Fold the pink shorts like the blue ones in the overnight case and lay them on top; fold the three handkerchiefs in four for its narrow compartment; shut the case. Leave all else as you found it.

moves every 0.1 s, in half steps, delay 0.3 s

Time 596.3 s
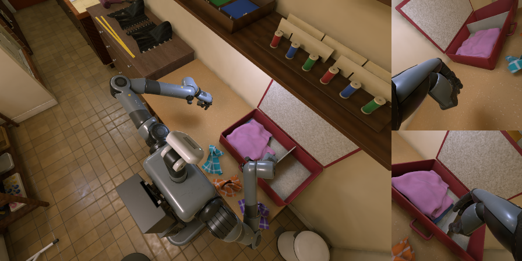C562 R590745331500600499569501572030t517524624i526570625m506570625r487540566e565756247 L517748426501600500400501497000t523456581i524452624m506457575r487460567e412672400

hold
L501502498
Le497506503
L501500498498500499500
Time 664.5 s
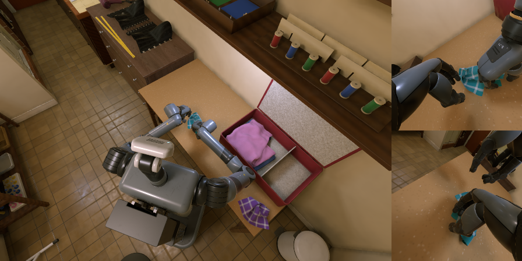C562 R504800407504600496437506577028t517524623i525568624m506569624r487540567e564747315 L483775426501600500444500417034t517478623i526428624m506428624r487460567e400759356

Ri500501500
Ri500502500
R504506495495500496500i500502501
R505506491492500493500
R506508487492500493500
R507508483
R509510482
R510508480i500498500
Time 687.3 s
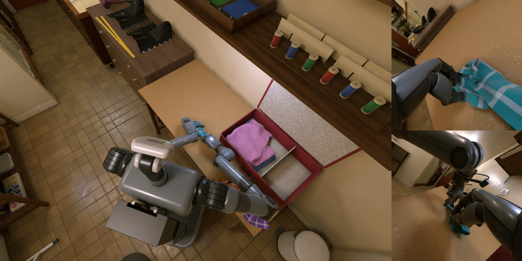C562 R516793387465582546449442564000t517546623i524556624m506544623r486542556e581736277 L488797418500600499528499404024t517474624i525434624m506433625r487459564e416764349

L498508499500500500500t501486497i500506499m500507498r500500499
L499508498502500501500t502475492i499512497m500512496r500500497
R500500500 Lt504470488i499516495m500515494
Lt503477490i499514495m500512495r500500497
Li499512496r500500497
Lt503484492i499513495m500505498
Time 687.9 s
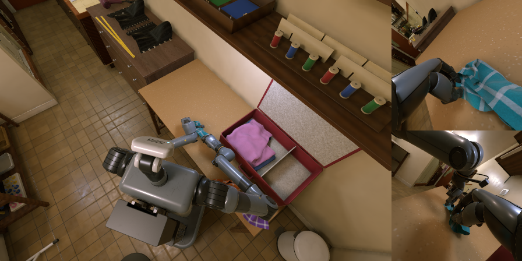C562 R516793388465582546449442564000t517546623i524556624m506544623r486542556e581736277 L488797418500600501528501404005t518461621i525439623m506440622r487459564e416764349

Lt503483492i499515495m500506498r500500497
hold
Lt503482491i499516495m500507498r500499498
R499498502496500499500 L500502500t503481490i499517494m500507497
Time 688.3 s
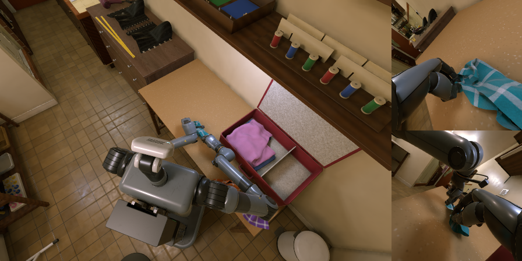C562 R516793387465582546449442564000t517546623i524556624m506544623r486542556e581736277 L488797418500600501528501404000t518453618i525441623m506448619r487459560e416764349

R499496502492500498500 L500500500t503480490m500507497r500499499
R499496502493500496500 L500496500m500507497r500499499
R499496502493500496500 L498492499t503479489i499518493
R498494499493500496500 L498490501m500508496
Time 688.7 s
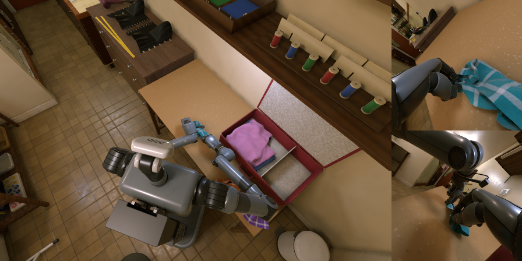C562 R516793387465582545449443565000t517546623i524556624m506544623r486542556e581736276 L488797418500600501528501404000t518454619i525442624m506450620r487458558e416764349

R498492501493498494500 L499490502t504478489
R496488505492496491500 L501482502500504500500i498519493
R498482508488494490500 L501472502500512500500
R495478509487494488500 L501468502500514500500t504477488i498520492m500508496
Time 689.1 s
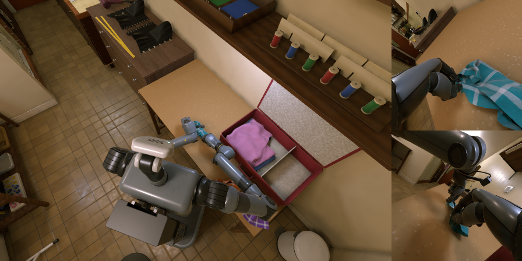C562 R516792388468586540448448568000t517546623i524556624m506544623r486542556e581737276 L488796418500600500528500404000t517454619i524442624m506451621r486457557e416764349

R493476508485492487500 L501470502500514500500m500509495
R495478509485492487500 L501470502498514499500
R495478509487492488500 L503470503498514499500t504476487i498520491
R495476509487492488500 L503470503500514500500
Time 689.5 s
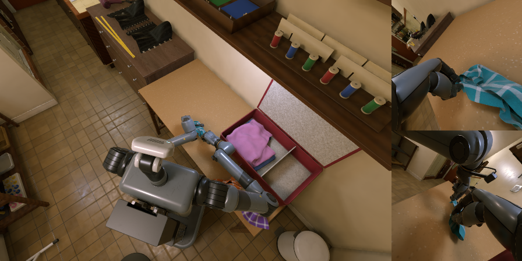C562 R515789389473591532441458569000t517546623i524557624m506544623r486542556e582735281 L488790419500600500521501402000t517454620i524443625m506452621r486457557e415764350

R495478509487494488500 L501470502500512500500
R495480509487494488500 L501470502500512500500i498521491m500509495
R493480508486492490500 L501470502500512500500
R496486505492496493500 L501482502498508499500
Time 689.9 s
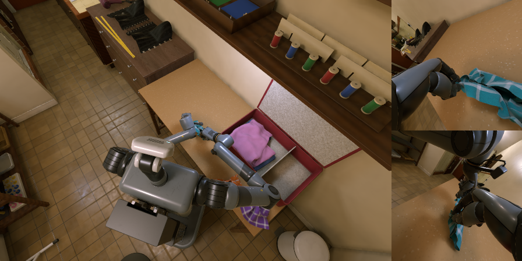C562 R514784391481596521434471569000t517546623i524557624m506544623r486542556e585731289 L488784419500600500510500401000t517453620i524442625m506452621r486457557e414763352

hold
R502500499 L501500498
hold
hold
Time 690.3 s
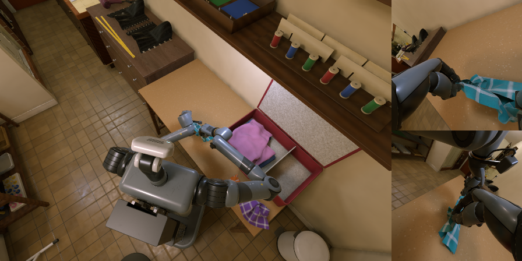C562 R514780392487598512429483569000t517546623i524557624m506544623r486542556e586727296 L489778420500600499502499400000t517453620i524442625m506452621r486457557e413762354

L499500502
R498500499 L497500503
hold
hold
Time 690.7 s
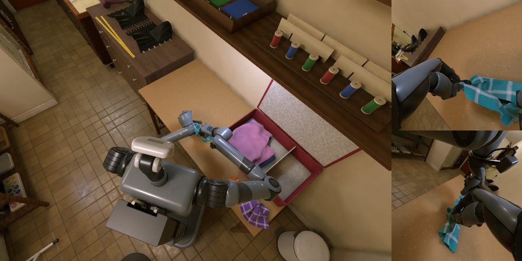C562 R514780392487598512430483569000t517546623i524557624m506544623r486542556e586727296 L489778419500600499502499400000t517453620i524442625m506452621r486457557e413762354

hold
hold
R504486507500496500500 L498486499502504501500
R509472513500492500500 L498472499502508501500e492492512
R511466514500492500500 L498466499500510500500
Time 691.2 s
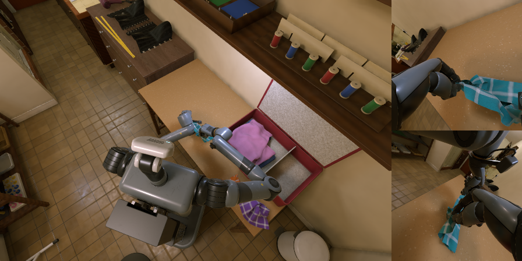C562 R514780392487598512430483569000t517546623i524557624m506544623r486542556e586727296 L489778420500600499502499400000t517453620i524442625m506452621r486457557e413762354

R511466514500494500500 L498466499500510500500
R511466514500494500500 L499466498500508500500
R509468511500492500500 L498466499500508500500
R511466514500492500500 L498466499500508500500
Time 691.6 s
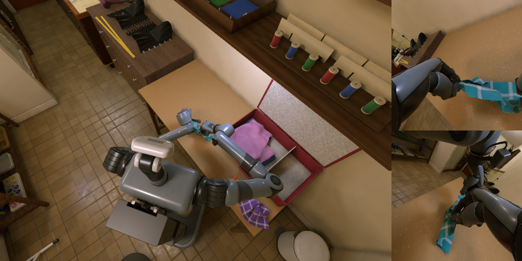C562 R516774394486598511426482565000t517546623i524557624m506544623r486542556e587724299 L488772420500600500496500400000t517453620i524442625m506452621r486457557e412761356

R511466514498492499500 L498468499500508500500
R509468513498492499500 L498468499500508500500
R511468514501494498500 L498466499500510500500
R510468515501492498500 L498464499500510500500
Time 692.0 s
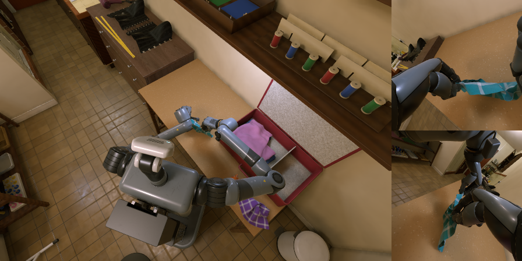C562 R518767397486598511423482561000t517546623i524557624m506544623r486542556e588720301 L488765419500600500490500400000t517453620i524442625m506452621r486457557e412759358

R510466517500492500500t505531483 L498466499500510500500
R508464517500492500500 L499464502500512500500
R508466517500490500500 L499464502500512500500
R509464519500490500500 L498466499500510500500
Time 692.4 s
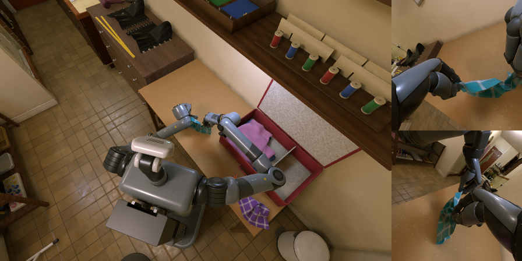C562 R520760401486599510419483556000t517547623i524557624m506544623r486542556e588717305 L487758419500600500483500402000t517453620i524442625m506452621r486457557e413758361

R509464519500492500500 L498464499500510500500
R508466517500492500500 L499464502500512500500
R508468517500492500500 L499468502500510500500
R505480510500494500500 L500480500500506500500
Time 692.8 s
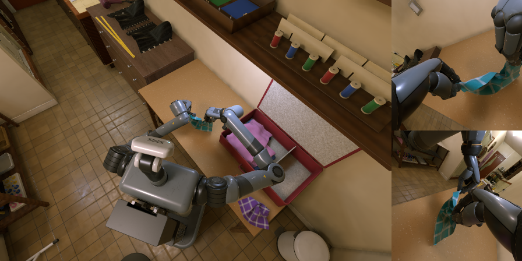C562 R522752405485599509415483551000t517547623i524557624m506544623r486542556e587715309 L487750419500600500474500403000t517453620i524442625m506452621r486457557e414756363

hold
L500498500
hold
hold
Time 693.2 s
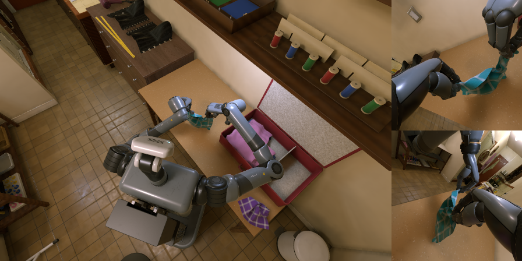C562 R523747407485599508413483546000t517547623i524557624m506544623r486542556e586713313 L487745420499600500468500405000t517453620i524442625m506452621r486457557e415754366

hold
hold
hold
L501500498
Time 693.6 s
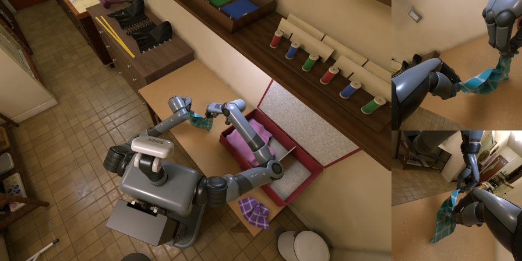C562 R523747407485599508413483546000t517547623i524557624m506544623r486542556e586713313 L487744420499600500468500405000t517453620i524442625m506452621r486457557e415754366

L501500496
hold
hold
hold
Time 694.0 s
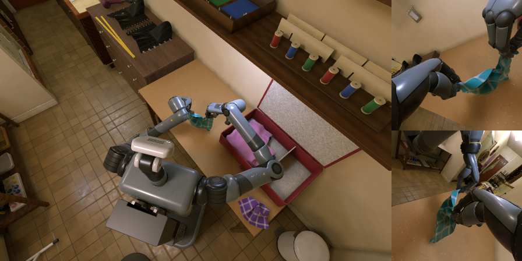C562 R523747407485599508413483546000t517547623i524557624m506544623r486542556e586713313 L487744419500600500468500405000t517453620i524442625m506452621r486457557e415754366

hold
R502500499500498500500 L498498501
R507498498500496500500 L493498502
R507498498500494500500 L493498504
R507498498500494500500 L493498504e490498505
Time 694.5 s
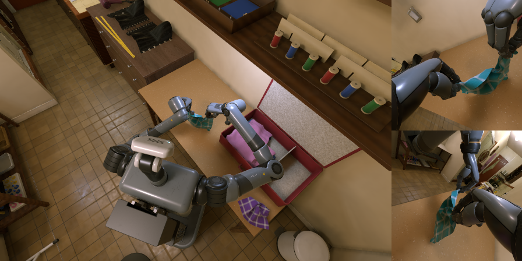C562 R523747407485599508413483546000t517547623i524557624m506544623r486542556e586713313 L487744419500600500468500405000t517453620i524442625m506452621r486457557e415754366

R507498498500494500500 L493496502
R507498498500494500500 L493496502
R507498496500494500500 L493496504
R509498498500496500500 L493498502
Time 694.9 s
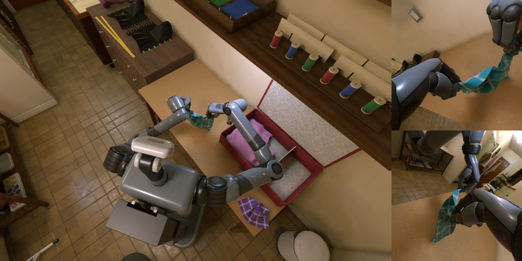C562 R525746407485598508411483543000t517547623i524557624m506544623r486542556e586713313 L485744420500600500468500405000t517453620i524442625m506452621r486457557e414754367

L496500501
hold
hold
hold
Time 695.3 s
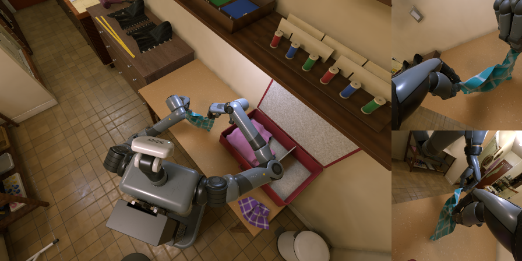C562 R526746406484598507410483539000t517547623i524557624m506544623r486542556e586713313 L484743420500600500468500405000t517453620i524442625m506452621r486457557e413754367

hold
hold
hold
hold
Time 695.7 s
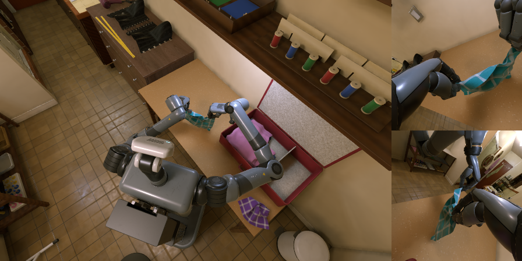C562 R527746406484598507410483539000t517547623i524557624m506544623r486542556e586713313 L484743421500600500468500405000t517453620i524442625m506452621r486457557e413754367

R501500498
hold
hold
hold
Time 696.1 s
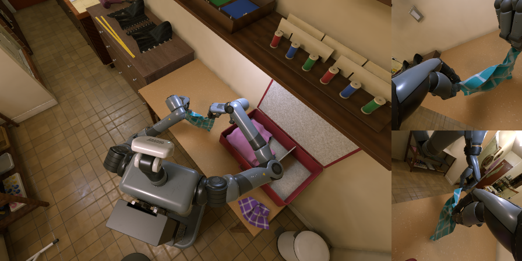C562 R527746406484598507410483539000t517547623i524557624m506544623r486542556e586713314 L484744421499600500468500405000t517453620i524442625m506452621r486457557e413754367

R503498505 L498500506
R507496512502500499500 L499500512499500498500
R508494515 L500502515
R509494513502498499500 L502502515
R509494513504498499500 L502502515
